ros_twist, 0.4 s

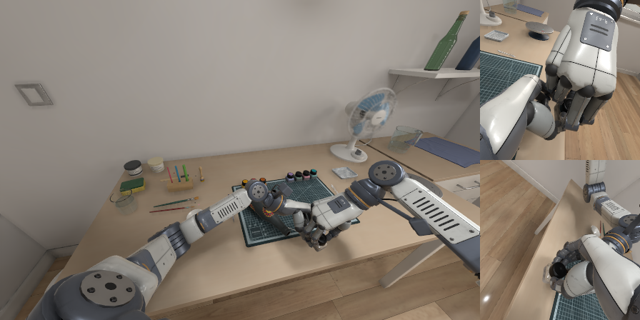R 440 -7 122, 1 0 -100, -65 76 -1, 25, tips 15 28 124, 24 67 125, 6 68 125, -10 41 57, -22 41 52. L 447 3 102, -33 -70 -63, -91 42 1, 16, tips 8 -26 124, 16 -68 126, 6 -45 63, -11 -43 55, -22 -42 50. Camera 115 48 543, 70 45 -56, 54 -84 0

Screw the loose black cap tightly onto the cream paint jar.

right_twist: {linear: {x: -0.002, y: 0.001, z: 0.002}, angular: {x: 0.03, y: 0.01, z: -1.86}}
right_gripper: {position: 0.009}
right_thumb: {thumb_x: 0.002, thumb_y: 0.016, thumb_z: -0.006}
right_index: {index_x: 0.000, index_y: -0.008, index_z: -0.002}
right_middle: {middle_x: 0.002, middle_y: -0.008, middle_z: -0.003}
right_ring: {ring_x: -0.002, ring_y: 0.006, ring_z: -0.004}
right_little: {little_x: 0.000, little_y: 0.000, little_z: 0.000}
left_twist: {linear: {x: 0.001, y: 0.000, z: -0.001}, angular: {x: 0.00, y: 0.00, z: 0.00}}
left_gripper: {position: 0.001}
left_thumb: {thumb_x: 0.000, thumb_y: 0.000, thumb_z: 0.000}
left_index: {index_x: 0.000, index_y: 0.000, index_z: 0.000}
left_middle: {middle_x: 0.000, middle_y: 0.000, middle_z: 0.000}
left_ring: {ring_x: 0.000, ring_y: 0.000, ring_z: 0.000}
left_little: {little_x: 0.000, little_y: 0.000, little_z: 0.000}
